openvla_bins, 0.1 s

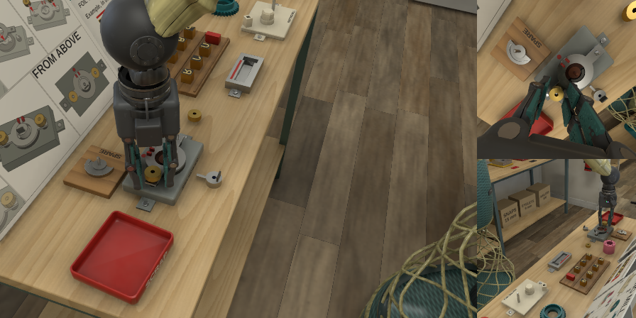R -128 14 677, -8 68 73, 98 -7 18, 33. Camera 567, 8 -68 -73

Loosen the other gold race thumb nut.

128 128 128 124 157 159 75
